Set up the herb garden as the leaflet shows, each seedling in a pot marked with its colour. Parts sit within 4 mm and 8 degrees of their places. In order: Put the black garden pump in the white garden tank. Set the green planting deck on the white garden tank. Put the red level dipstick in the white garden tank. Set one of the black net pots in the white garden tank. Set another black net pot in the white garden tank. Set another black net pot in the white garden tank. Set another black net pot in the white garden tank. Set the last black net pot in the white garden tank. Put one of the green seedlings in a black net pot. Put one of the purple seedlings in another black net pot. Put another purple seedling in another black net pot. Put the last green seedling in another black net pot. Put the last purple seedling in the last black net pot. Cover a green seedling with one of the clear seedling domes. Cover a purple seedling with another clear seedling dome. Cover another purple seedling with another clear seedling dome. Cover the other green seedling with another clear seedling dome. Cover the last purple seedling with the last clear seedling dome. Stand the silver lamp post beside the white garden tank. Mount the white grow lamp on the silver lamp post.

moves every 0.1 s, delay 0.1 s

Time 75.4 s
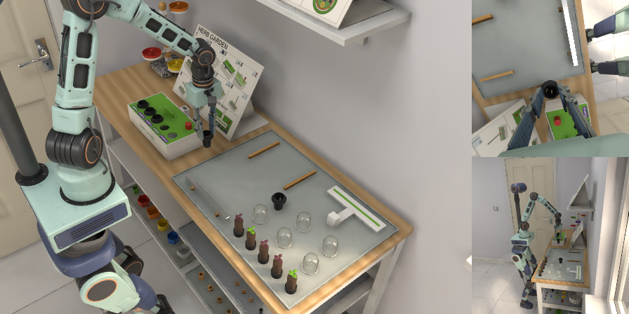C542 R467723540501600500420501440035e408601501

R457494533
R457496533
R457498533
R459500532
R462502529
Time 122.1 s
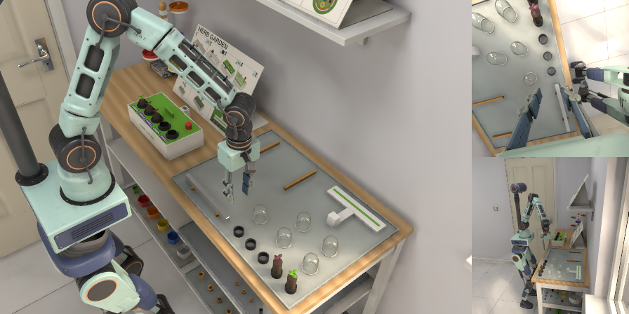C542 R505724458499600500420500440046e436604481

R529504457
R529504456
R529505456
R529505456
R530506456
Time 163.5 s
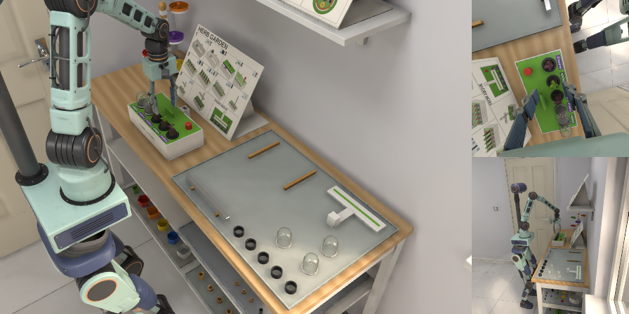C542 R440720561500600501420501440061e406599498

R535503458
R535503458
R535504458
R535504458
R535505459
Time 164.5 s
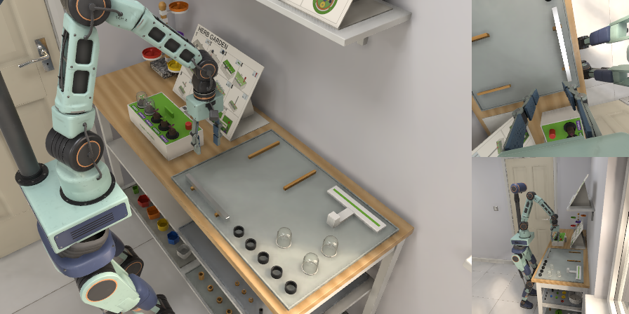C542 R481726513500600501420500440061e419598488

R535506459
R536507458
R535507458
R535507458
R535507458
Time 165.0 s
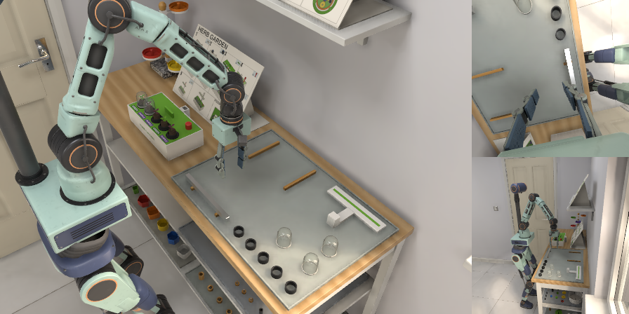C542 R501730490500600501420500440061e433603487

R535507459
R535508459
R534508459
R535508459
R535509459
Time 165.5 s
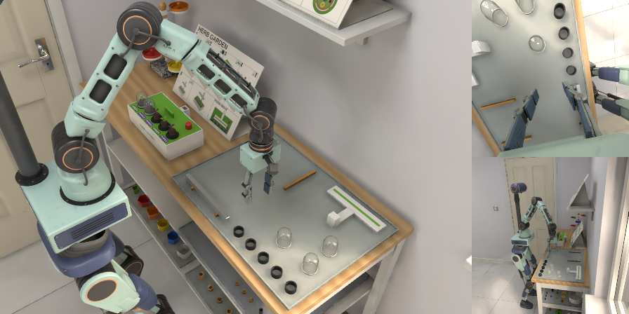C542 R519733469499600501420500440061e450612481

R533510461
R531510463
R524508471
R516505481
R508502491
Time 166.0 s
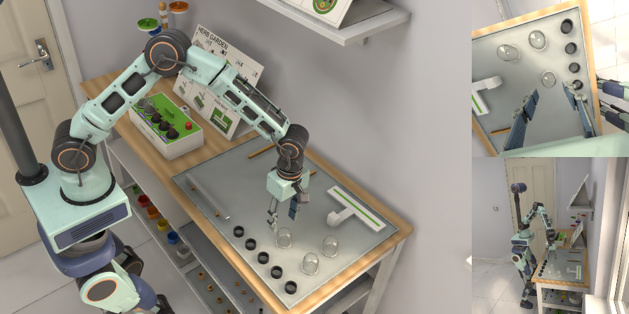C542 R533738452499600501420500440061e463622473

hold
hold
hold
R500512500
R500524500
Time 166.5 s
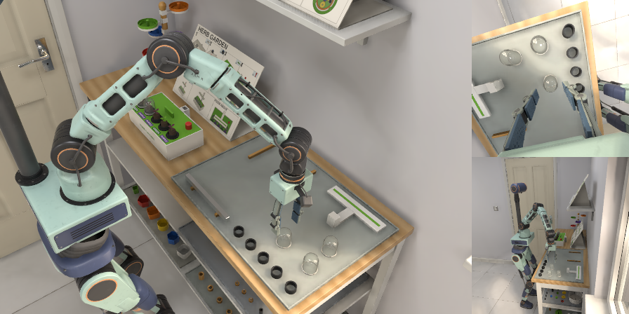C542 R534740451500600500420500440061e464623473

R500529500
R500526500
R500518500
R500510500
hold
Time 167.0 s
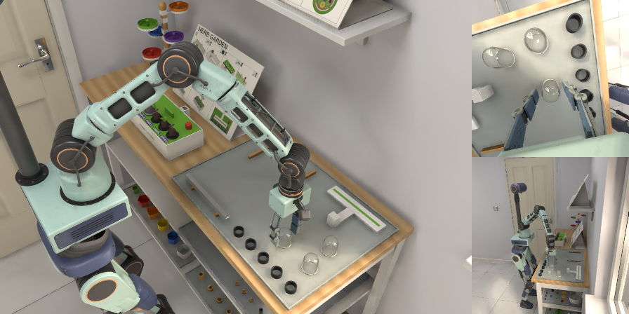C542 R534751451500600500420500440061e468629473

hold
hold
R500500500500500500480
hold
hold
hold
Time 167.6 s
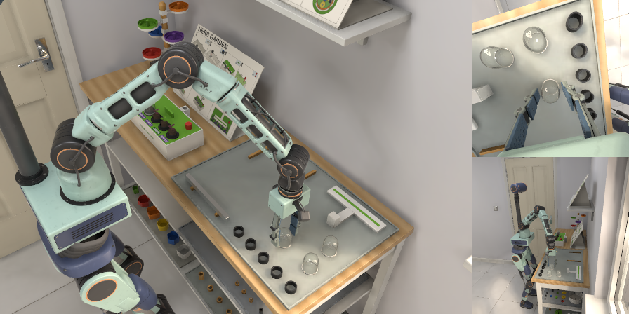C542 R534752451500600500420500440043e468629473

hold
hold
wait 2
R498489503
R494479508
R484475519
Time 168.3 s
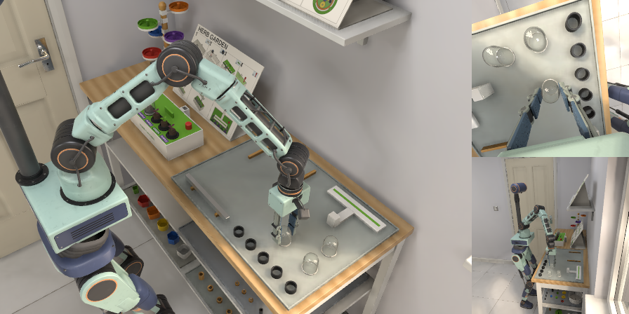C542 R532746454500600500420500440043e465626474

R474478530
R469480537
R467483538
R467485538
R467486539
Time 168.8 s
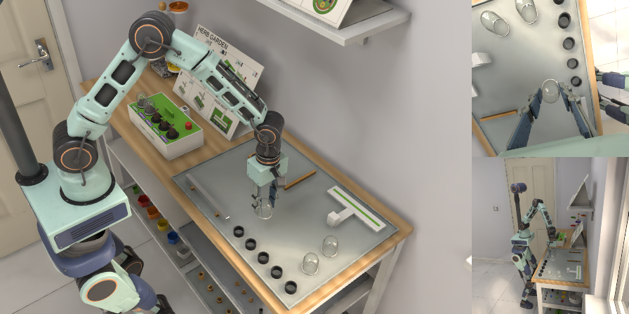C542 R515736474501600500420501440043e449612482

R467487540
R467488540
R466488539
R467488539
R467489540500500501500
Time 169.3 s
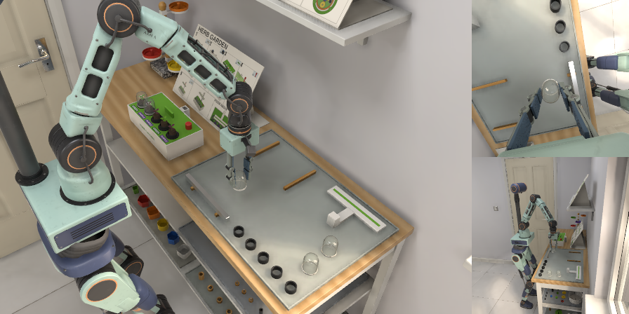C542 R498730493501600500420501440043e431603487

R466490539
R466490540
R467490539
R466491540
R466491540
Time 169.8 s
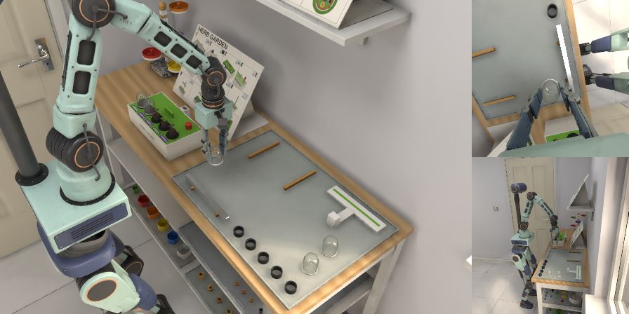C542 R479724515501600500420500440043e417598488

R466492540
R466492540500500501500
R466493540
R467493540
R466494540
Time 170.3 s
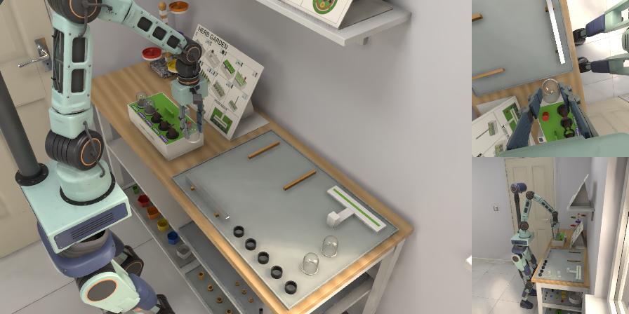C542 R460720537500600499420500440043e410597489

R466494540
R466495541
R466496540
R466497540
R466498540
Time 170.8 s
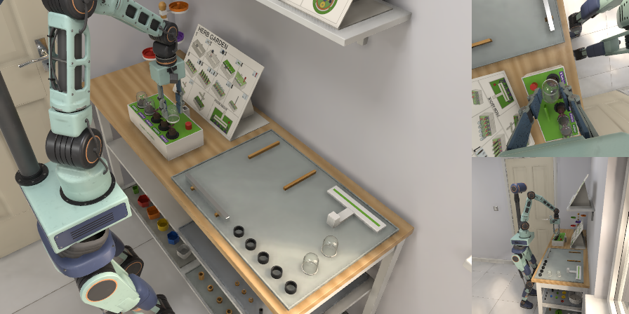C542 R440718559500600500420500440043e405598496

R468499538
R470501536e490508521
R477503527
R484504518
R492502509
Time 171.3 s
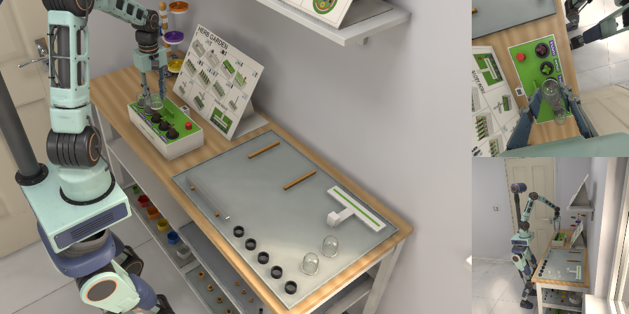C542 R426718575500600500420500440043e401602506

hold
hold
hold
hold
R501506500
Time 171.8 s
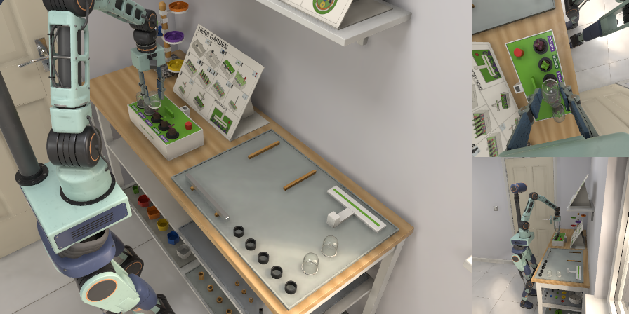C542 R425718576500600500420500440043e401602506

R501512501
R500515501
R500515500
R500518500
R500521500
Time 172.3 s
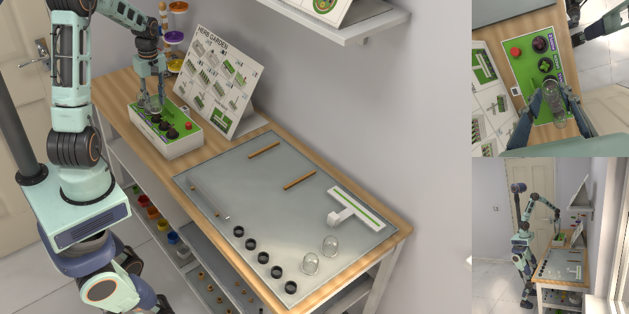C542 R425728577499600500420500440043e402605510

R500520499
R500515500
R500510500
R500506500500500500515
hold
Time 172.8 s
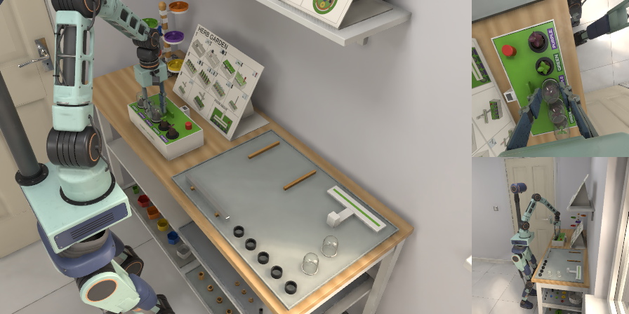C542 R425734577499600500420500440043e403607514

R500501500
hold
hold
hold
R500487500
R502474499
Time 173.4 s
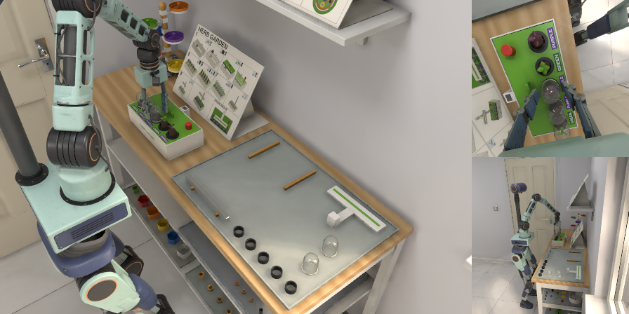C542 R425734576499600500420499440058e403607513

R510468491
R520471481
R530480471
R536492464
R540499461
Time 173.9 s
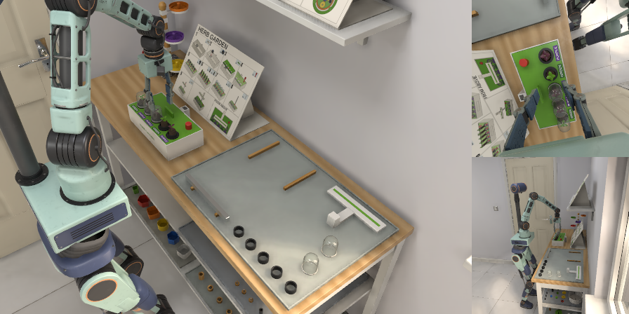C542 R436720567500600500420500440058e405600501

R540500462499500500503
R539501463
R539502462
R540503462500500499500
R540503461
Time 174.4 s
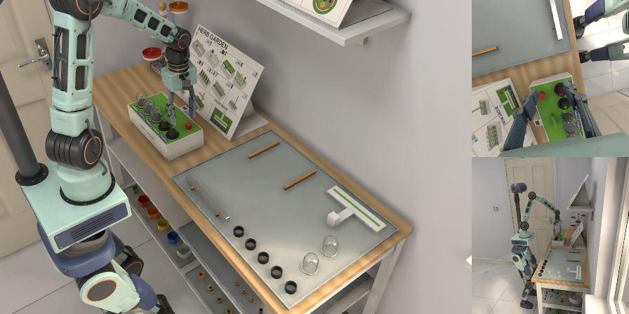C542 R458720546500600500420500440061e411599494

R540504462
R540504462
R540504462
R540504462
R540505462
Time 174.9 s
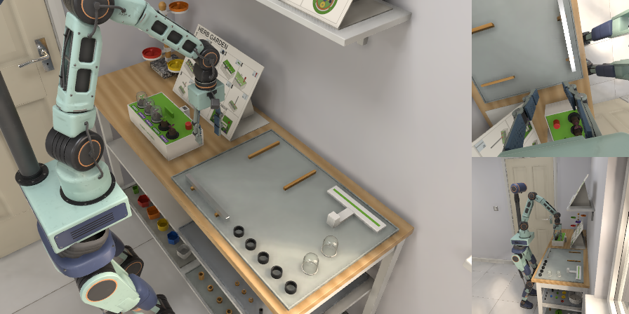C542 R480723525500600500420500440061e420600492

R539505462
R539505462
R540505462
R540506462
R540506462
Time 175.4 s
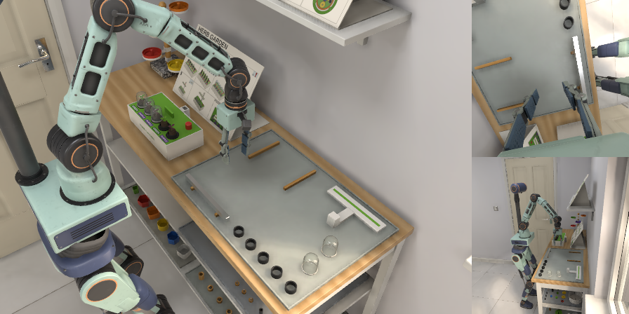C542 R505726502499600500420500440061e434605491

R540506462
R539507463
R539507462500500499500
R539507462
R540507462
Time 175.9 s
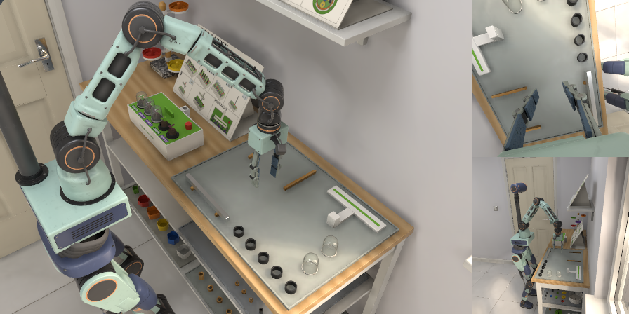C542 R525729483499600500420500440061e452615486

R540507463
R539507463
R539508462
R540509462
R539509463
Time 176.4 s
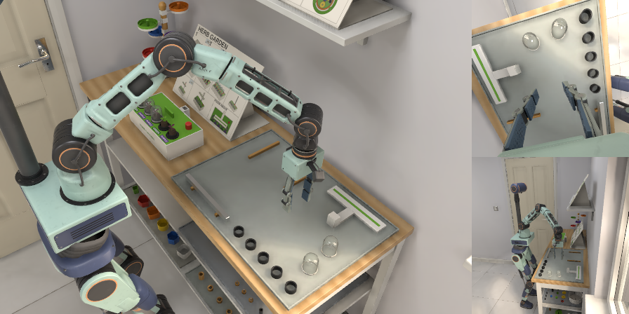C542 R549734460499600500420499440061e470631476

R538509464
R536509466
R528508474
R519505483
R510502492
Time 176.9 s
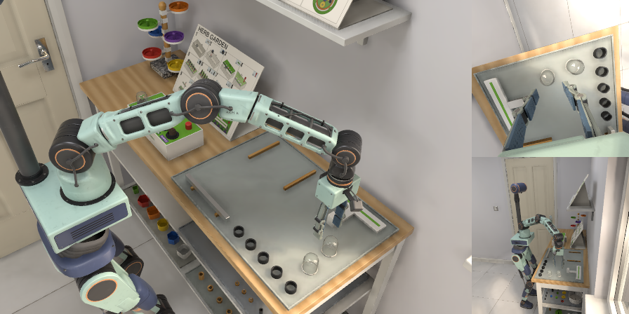C542 R565738444499600500419499441061e481653462

hold
hold
hold
hold
R500508499
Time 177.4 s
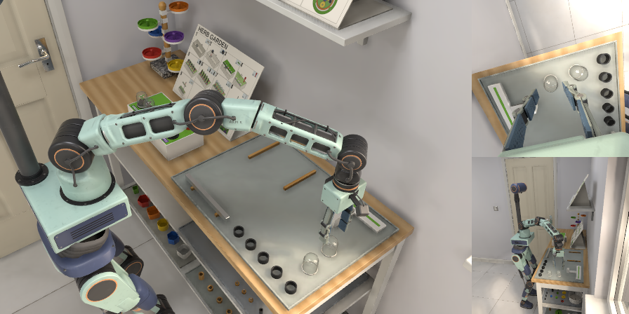C542 R566738444500600500419500441061e482654462

R500517499
R500523499
R500523499500499500500
R500520500
R500514500
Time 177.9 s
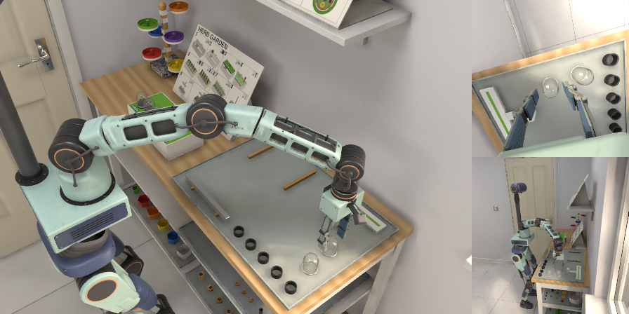C542 R566748443500600500420500440061e483658462

R500509500
R500506500
hold
hold
R500500500500500500481
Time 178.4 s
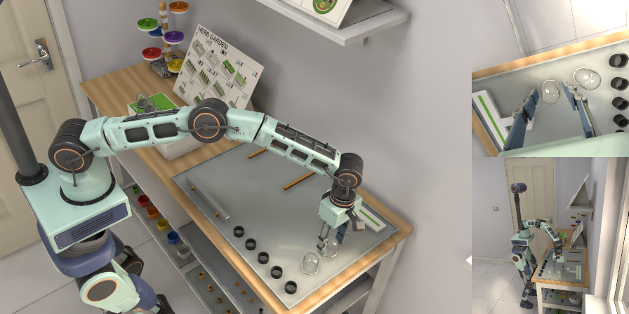C542 R566752443500600500420500440061e483660462

hold
R500500500
hold
hold
hold
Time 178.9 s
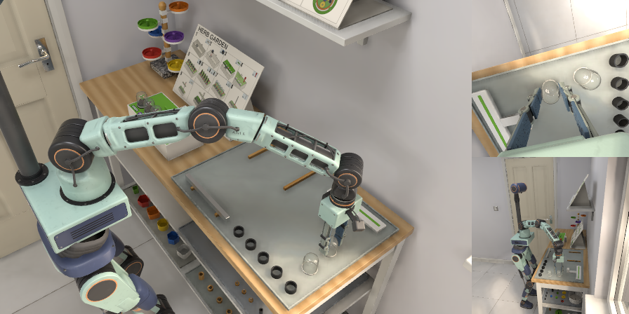C542 R566752443500600500420500440043e483660462

R497489503
R492479507501501500500
R481475518
R471478528
R464481534
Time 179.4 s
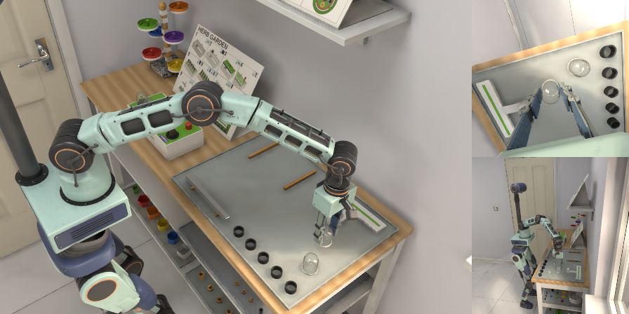C542 R559742451501600501420501441043e477644468

R462483534
R462485535
R462487535
R461488536
R462488535e470474522
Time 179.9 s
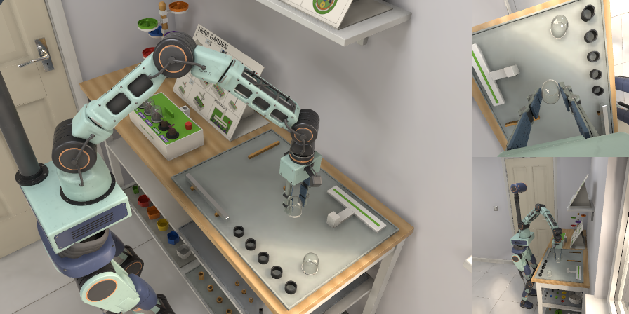C542 R537734470501600501420501440043e461622481

R461488536e469476520
R461489536e469477515
R462489536e469479512
R462490536e469482509
R462491536
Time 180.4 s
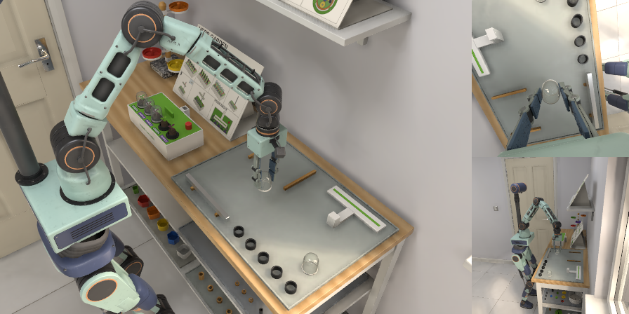C542 R514728492501600501420501440043e443610489

R461490536
R461490536
R462492536
R462492536500500501500
R462492536
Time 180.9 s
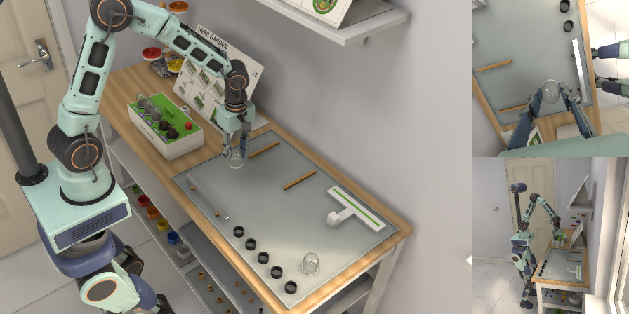C542 R492723511501600500420501440043e426602491

R461492536
R461493536500500501500
R462494537
R461494537
R461494536
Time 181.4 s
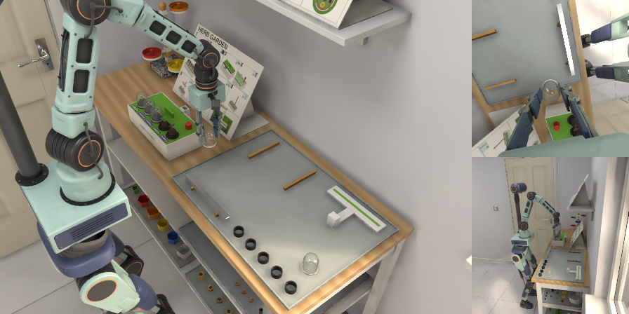C542 R473720529501600500420501440043e414598490

R461494536
R461496537
R462496537
R461497537
R461498536
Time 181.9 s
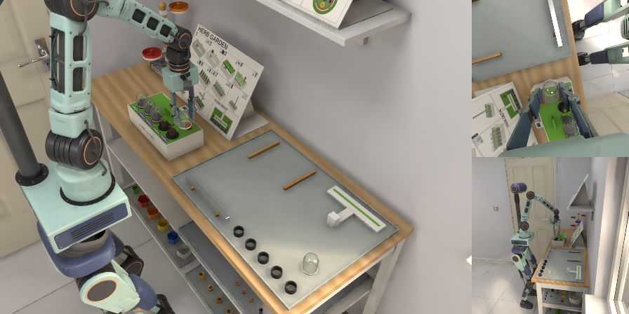C542 R451717549500600500420500440043e407598492

R463500535
R465502533
R474503525
R482503516
R491502508
